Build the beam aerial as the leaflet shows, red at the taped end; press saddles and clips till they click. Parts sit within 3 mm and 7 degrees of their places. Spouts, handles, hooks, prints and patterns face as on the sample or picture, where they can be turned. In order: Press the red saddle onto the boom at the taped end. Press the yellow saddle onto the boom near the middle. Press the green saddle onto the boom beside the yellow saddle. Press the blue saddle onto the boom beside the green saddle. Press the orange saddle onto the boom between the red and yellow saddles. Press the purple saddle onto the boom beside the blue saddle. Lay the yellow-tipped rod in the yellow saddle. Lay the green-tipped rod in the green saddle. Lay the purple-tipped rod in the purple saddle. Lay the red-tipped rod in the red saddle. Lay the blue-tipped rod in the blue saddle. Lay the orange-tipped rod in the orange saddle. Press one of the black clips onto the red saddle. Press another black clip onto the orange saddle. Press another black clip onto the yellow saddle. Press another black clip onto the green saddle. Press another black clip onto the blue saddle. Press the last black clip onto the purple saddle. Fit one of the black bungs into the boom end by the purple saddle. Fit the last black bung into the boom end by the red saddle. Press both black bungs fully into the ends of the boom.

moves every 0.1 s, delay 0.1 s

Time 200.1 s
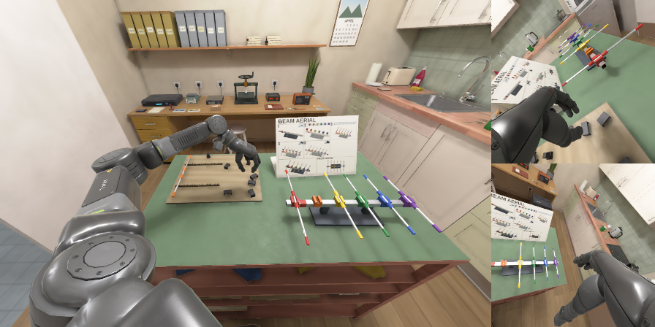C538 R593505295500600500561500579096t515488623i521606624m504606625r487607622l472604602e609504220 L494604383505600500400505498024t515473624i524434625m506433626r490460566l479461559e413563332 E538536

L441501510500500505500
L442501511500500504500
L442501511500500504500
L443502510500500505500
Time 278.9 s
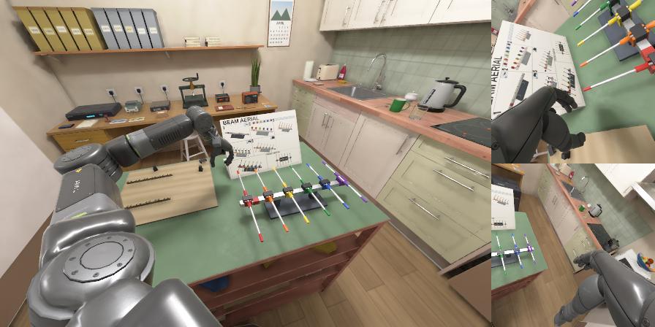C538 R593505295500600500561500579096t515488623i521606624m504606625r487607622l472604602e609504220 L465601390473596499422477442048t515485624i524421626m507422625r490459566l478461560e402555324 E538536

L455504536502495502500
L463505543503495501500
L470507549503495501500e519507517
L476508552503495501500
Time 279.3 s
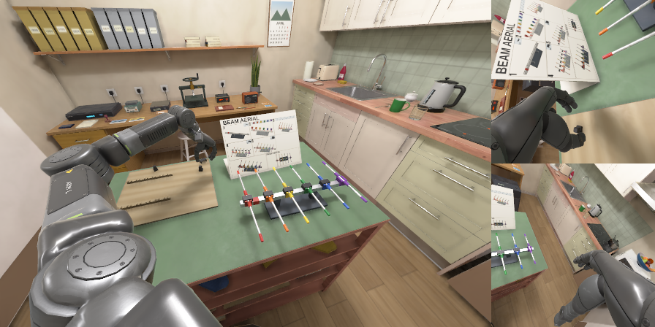C538 R593505295500600500561500579096t515488623i521606624m504606625r487607622l472604602e609504220 L448603405472596499426478436048t515485624i524421626m507422625r490459566l478461560e405557326 E538536

L481509553504495500500
L485514548507496497500
L487518541511498493500
L489521530512500491500
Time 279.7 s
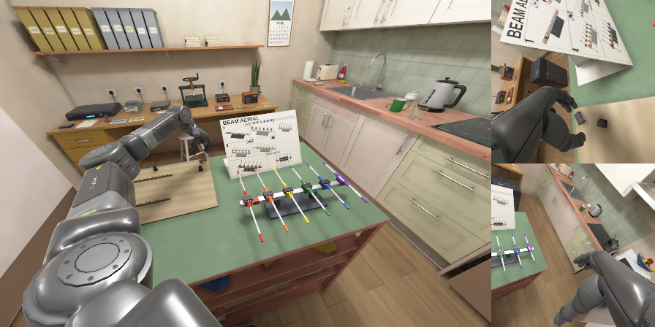C538 R593505295500600500561500579096t515488623i521606624m504606625r487607622l472604602e609504220 L439609425475597503430484431048t515485624i524421626m507422625r490459566l478461560e416561334 E538536

L492521519511500492500
L496518509508500494500
L499513504
L501508501
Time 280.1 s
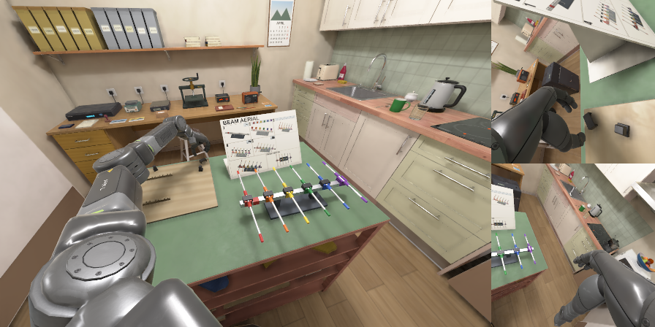C538 R593505295500600500561500579096t515488623i521606624m504606625r487607622l472604602e609504220 L437617433484598516429500430048t515485624i524421626m507422625r490459566l478461560e417565334 E538536

L502504500
hold
hold
hold
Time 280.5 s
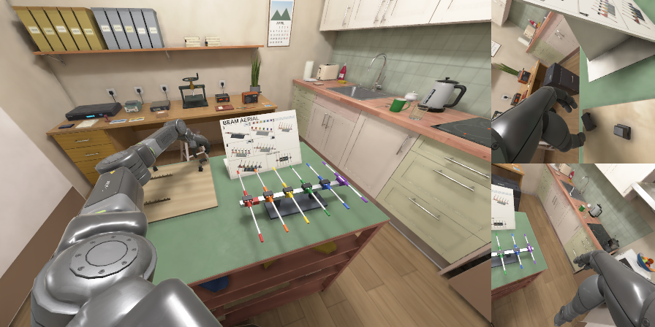C538 R593505295500600500561500579096t515488623i521606624m504606625r487607622l472604602e609504220 L437619433484597516429500430048t515485624i524421626m507422625r490459566l478461560e417566334 E538536

hold
hold
L501498498
L501498497
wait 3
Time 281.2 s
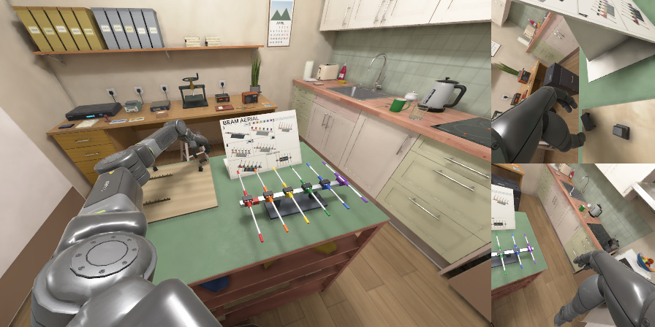C538 R593505295500600500561500579096t515488623i521606624m504606625r487607622l472604602e609504220 L437619433484597516429500430048t515485624i524421626m507422625r490459566l478461560e417566333 E538536

L501504499
L501511499
L501517499
L501518500
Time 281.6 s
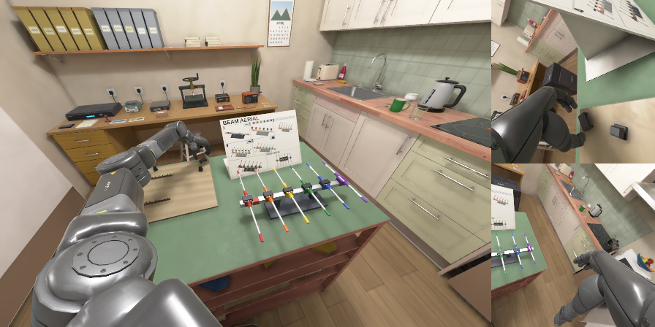C538 R593505295500600500561500579096t515488623i521606624m504606625r487607622l472604602e609504220 L437623433485598516429500430048t515485624i524421626m507422625r490459566l478461560e418567334 E538536

L501515499
L501509499
L500503498
Lt500497500i500503500m500502500
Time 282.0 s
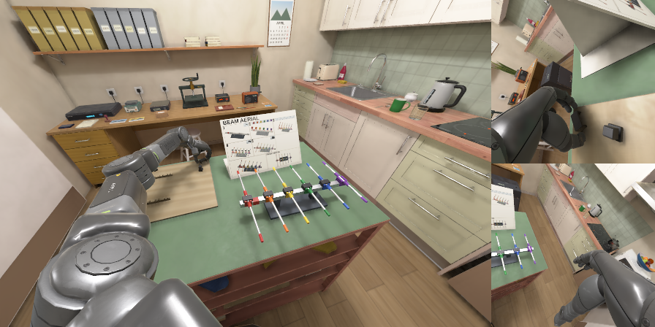C538 R593505295500600500561500579096t515488623i521606624m504606625r487607622l472604602e609504220 L437628433484598516429500430048t515485624i524421626m507422625r490459566l478461560e419570334 E538536

L500499498t500495500i500505500m500505500
L500499499i500506500
Lt500496500i500506500m500505500
L501498499500501500500t500496500i500506500m500505500
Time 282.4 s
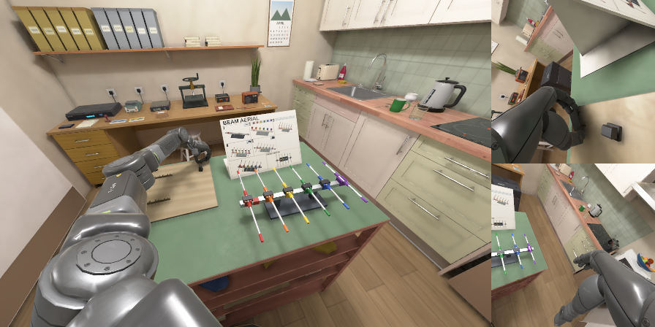C538 R593505295500600500561500579096t515488623i521606624m504606625r487607622l472604602e609504220 L437628433484597516429500430037t515480624i524428626m507427625r490459566l478461560e419570334 E538536

Lt500496500i500506500m500505500
Lt500496500i500506500m500505500
Lt500499500i500502500m499500500
Lt501493499i499504499m500502499r500500499l501500499
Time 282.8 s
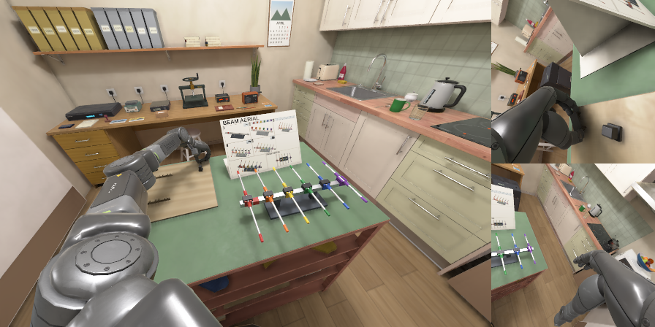C538 R593505295500600500561500579096t515488623i521606624m504606625r487607622l472604602e609504220 L437628433485598516428500430033t515479625i524432626m506431625r490459566l478461560e419570334 E538536

Lt501485497i499506498m500505498r500500497l501500497
Lt502481495i499509497m500507497
Lr500500497l501500497
L500494499t502482496i499511498m499508498r500500497l501499497
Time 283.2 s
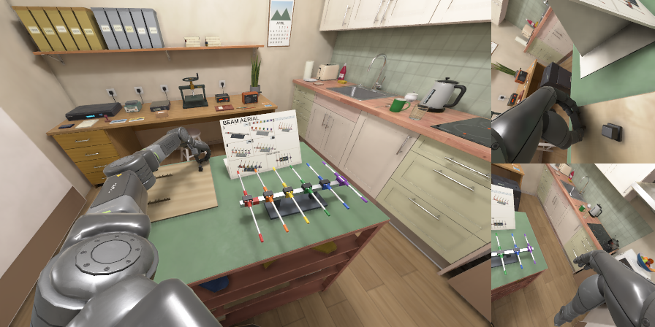C538 R593505295500600500561500579096t515488623i521606624m504606625r487607622l472604602e609504220 L437628433485598516428500430030t515477624i524432625m506431625r490460562l479461556e419570334 E538536

L500486498
L501474497499500501500i498511497r500500497l500500498
L502462495498500503500l500500498
L504454491494500507500r500499497l500500498
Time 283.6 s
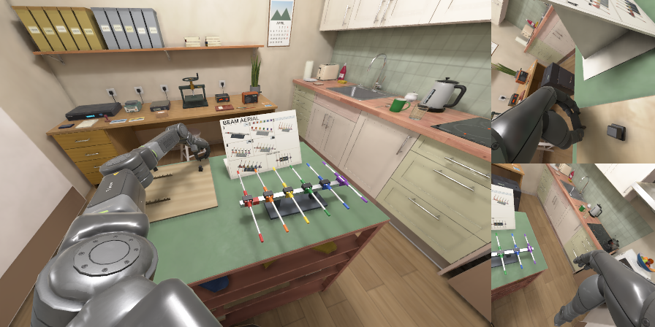C538 R593505295500600500561500579096t515488623i521606624m504606625r487607622l472604602e609504220 L438618432482597514428497430030t515477624i524433626m506432625r490460559l479460553e418566334 E538536

L507452484490499511500
L511456474489500511500l500499498e497479501
L514462461493502507500r499499498
L515473451497503503500
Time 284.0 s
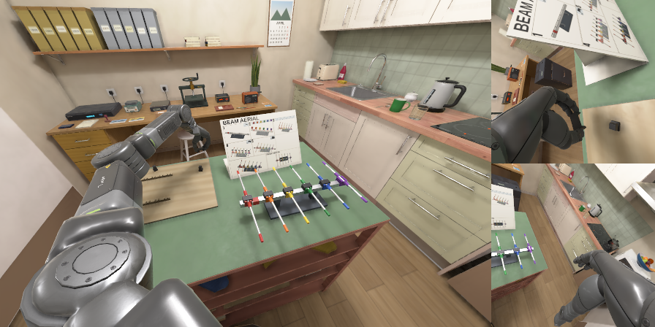C538 R594505295500600500561500579096t515488623i521606624m504606625r487607622l472604602e609504220 L441602421470595504429480432030t515477624i524433625m506432625r490458556l479459551e414559333 E538536

L517484443499504501500
L523493442499505500500
L531497444499505499500
L540499451499505499500
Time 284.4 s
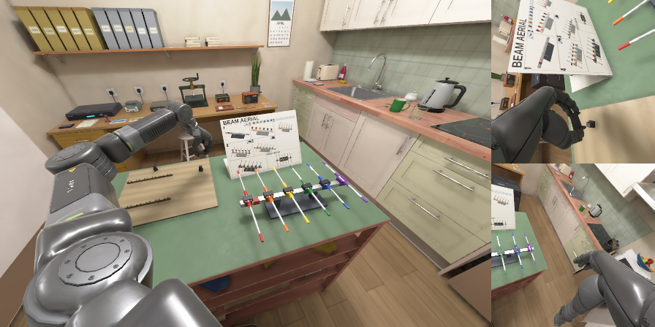C538 R593505295500600500561500579096t515488623i521606624m504606625r487607622l472604602e609504220 L450599402470595505426480436030t515477624i524433625m506432625r490458556l478459551e401554323 E538536

L547499459499505499500
L554499469499505500500
L557499477499505500500
L560499484499505500500e529512524
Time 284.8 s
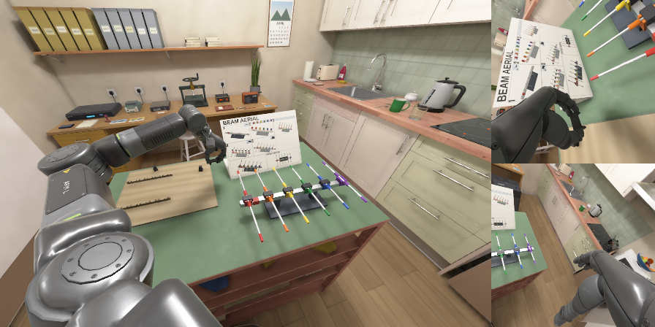C538 R593505295500600500561500579096t515488623i521606624m504606625r487607622l472604602e609504220 L472599389470595506421480442030t515477624i524433625m506432625r490458556l478459551e404556326 E538536

L561498489499505499500e533510525
L562498491500505499500t501481496i499510498r500499500l500499500
L561498492500505500500
L561499491500505500500
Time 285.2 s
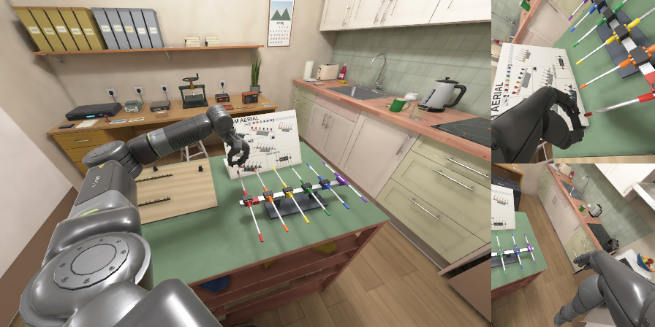C538 R593505295500600500561500579096t515488623i521606624m504606625r487607622l472604602e609504220 L496598386471595508417479448030t515477625i524432626m506432625r490457556l478458551e419560336 E538536

L560498491500504500500
L560499491500504500500
L560498492500505499500
L561498491501505499500
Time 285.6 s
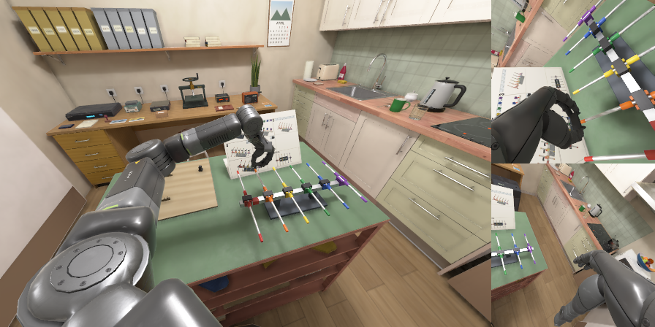C538 R593505295500600500561500579096t515488623i521606624m504606625r487607622l472604602e609504220 L520598383472596509414479453030t514477625i524432626m506432625r490457556l478458551e438563343 E538536

L560498491501505500500
L560498491501505500500e555497506
L559498491500505500500
L560498491501505499500
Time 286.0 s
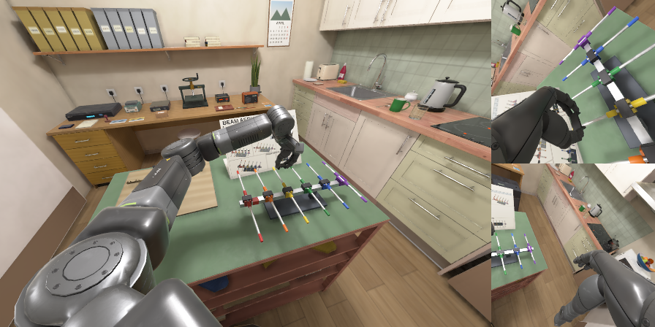C538 R593505295500600500561500579096t515488623i521606624m504606625r487607622l472604602e608504220 L544598380472595511411479459030t514477625i524432626m506432625r490457556l478458551e459563346 E538536

L560498492501505499500
L560498492501505500500
L559498492501504500500
L559498491501504499500
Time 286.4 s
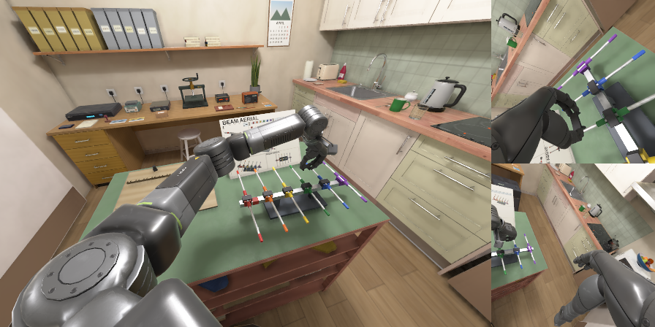C538 R593505295500600500561500579096t515488623i521606624m504606625r487607622l472604602e608504220 L567598378473595513409479464030t514477625i524432626m506432625r490457556l478458551e482561342 E538536

L557499491501505497500
L553501492502506493500
L546503493504507488500
L537506495505506486500
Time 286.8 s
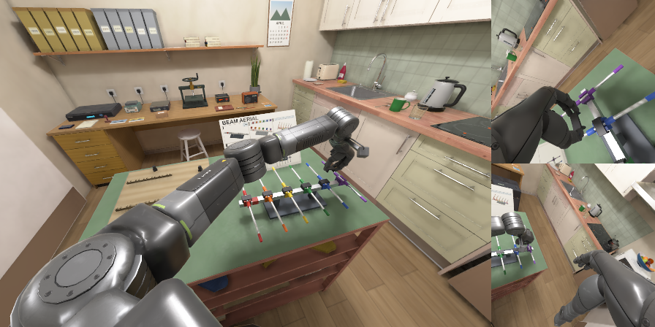C538 R593505295500600500561500579096t515488623i521606624m504606625r487607622l472604602e608504220 L588599375484597518405490472030t514477625i524432626m506432625r490457556l478458551e500560334 E538536

L526508497504505488500e505508495
L517509498502503491500
L510509499
L504508498
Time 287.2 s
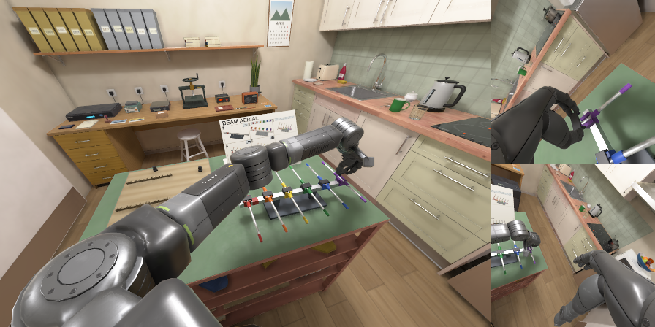C538 R593505295500600500561500579096t515488623i521606624m504606625r487607622l472604602e608504220 L596603374494598521403500475030t514477625i524432626m506432625r490457556l478458551e502563332 E538536

L501504499
hold
L499499500
hold
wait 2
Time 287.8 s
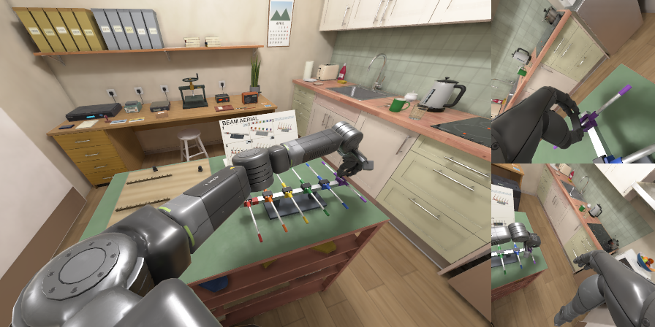C538 R593505295500600500561500579096t515488623i521606624m504606625r487607622l472604602e608504220 L596604374494598521403500475030t514477625i524432626m506432625r490457556l478458551e503563332 E538536

hold
hold
L498499500
L497499500
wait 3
L499505499
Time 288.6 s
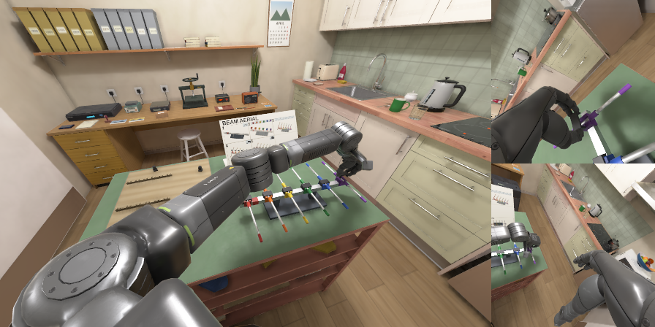C538 R593505295500600500561500579096t515488623i521606624m504606625r487607622l472604602e608504220 L596604375494598521403500475030t514477625i524432626m506432625r490457556l478458551e502564332 E538536

L499512499501500500500
L499515499
L499512499
L498507500
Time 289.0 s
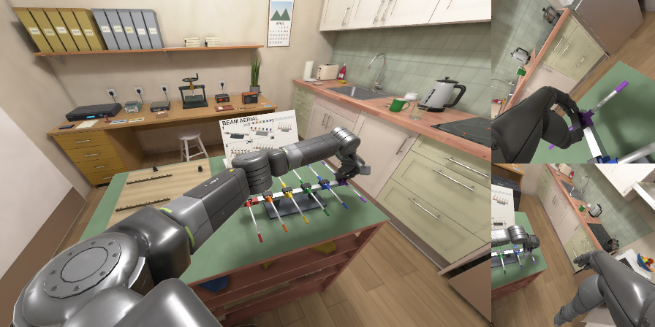C538 R593505295500600500561500579096t515488623i521606624m504606625r487607622l472604602e608504220 L596610375494597522403500475030t514477625i524432626m506432625r490457556l478458551e502566332 E538536

hold
hold
hold
L499502500t503471490i498516494m500513495
L499504499t505458482i497523491m500519491
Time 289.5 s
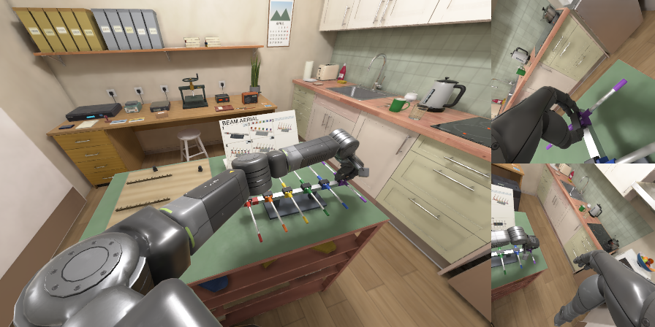C538 R593505295500600500561500579096t515488623i521606624m504606625r487607622l472604602e608504220 L596610375494597522403500475029t514477625i524433626m506432625r490457556l478458551e502567332 E538536

L499506499t505457481m500519491
L498508499i497524492m499520492
L498510499
L498511500
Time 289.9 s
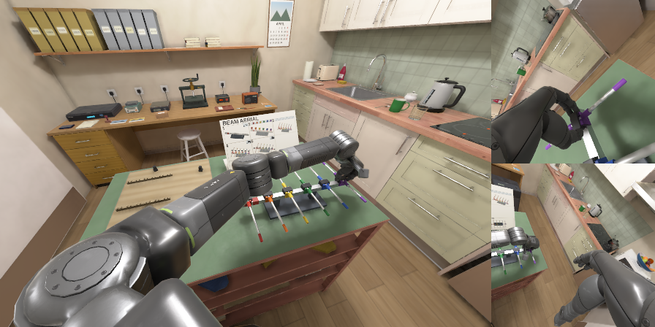C537 R593505295500600500561500579096t515488623i521606624m504606625r487607622l472604602e609504221 L596611375495597522403501475028t514476624i524433626m507432625r490457556l478458551e503567332 E538536

hold
hold
hold
L498504500t505466488i497518494m499515495
L498499500t501488498i499506499m500505499
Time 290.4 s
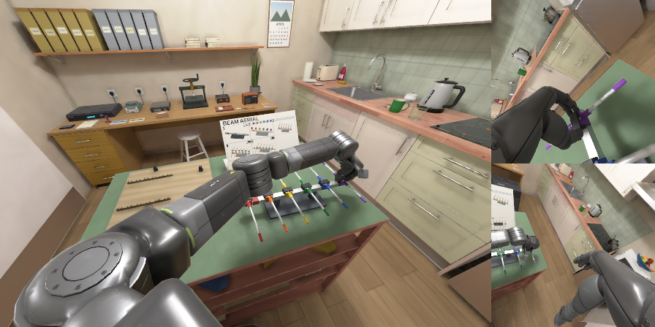C537 R593505295500600500561500579096t515488623i521606624m504606625r487607622l472604602e609505221 L597611375495597522403501475028t514477624i524433626m507433625r490457556l478458551e503567332 E538536

L498498500t500501500i500499500m500500499
Lt500501500m500499500
Lt500501500i500498500m500498500
Lt500501500i500498500m500498500
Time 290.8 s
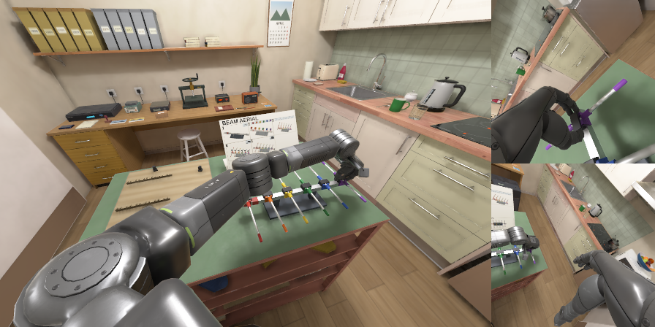C538 R593505295500600500561500579096t515488623i521606624m504606625r487607622l472604602e608504220 L596610375494597522403500475034t514479625i524431626m507430625r490457556l478458551e502567332 E538536

Lt500505500i500494500m500495500r500501501l500501501
Lt500508499i500489499m499488500r500501504l500500503
Lt501505499i500492499m499491500l500501504
Lt501502500m499497500r500501507l501503504
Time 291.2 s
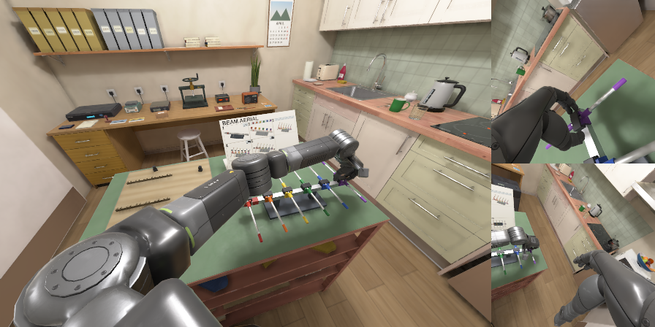C538 R593505295500600500561500579096t515488623i521606624m504606625r487607622l472604602e608504220 L596611375494597522403500475050t514486624i524421625m506420625r490458559l478459554e502567332 E538536

Li499500500l501502504
Lt500499500i500501500r500501505l501501504
L499497499t500499500r500500502
L499491499r500500501
